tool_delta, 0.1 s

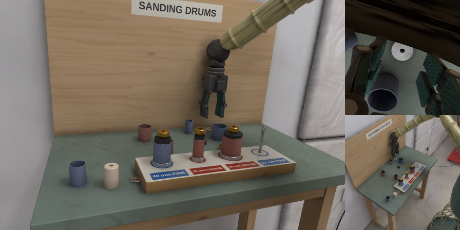R 167 244 943, 0 100 0, 94 0 33, 54. Camera 1180, 1 27 96, 100 -5 0

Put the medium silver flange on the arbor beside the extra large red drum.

R500500528
